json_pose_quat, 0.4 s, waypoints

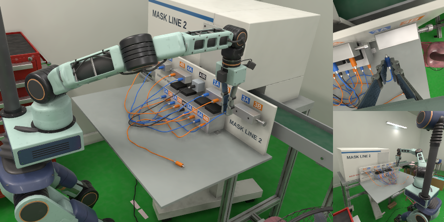R 608 -254 158, 9 1 -100, 2 -100 0, 12. Base. Camera -151 -991 696, 48 73 -48, 85 -53 5
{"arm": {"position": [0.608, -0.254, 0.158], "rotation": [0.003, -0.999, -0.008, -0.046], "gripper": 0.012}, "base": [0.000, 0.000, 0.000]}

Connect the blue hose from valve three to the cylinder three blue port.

{"arm": {"position": [0.620, -0.260, 0.155], "gripper": 0.000}}
